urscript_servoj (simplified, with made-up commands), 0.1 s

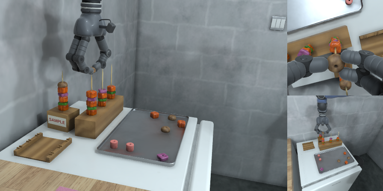R joints 114 24 -118 87 -73 22 89, 869 -143 206, 0 0 -100, 48 88 0, 16, tips 0 -21 158, 15 18 160, -15 18 160. Torso joints 712. Base. Camera 625 708 419, 8 -95 -31, -99 -11 6
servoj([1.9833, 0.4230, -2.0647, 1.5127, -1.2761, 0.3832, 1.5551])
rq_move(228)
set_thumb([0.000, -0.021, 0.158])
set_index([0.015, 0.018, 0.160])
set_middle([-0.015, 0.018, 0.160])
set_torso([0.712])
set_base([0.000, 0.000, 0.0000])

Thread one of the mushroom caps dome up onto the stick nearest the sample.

servoj([1.9792, 0.4231, -2.0628, 1.5170, -1.2744, 0.3797, 1.5602])
rq_move(252)
set_thumb([0.000, -0.017, 0.156])
set_index([0.015, 0.013, 0.158])
set_middle([-0.015, 0.014, 0.159])
set_base([0.000, 0.000, -0.0001])
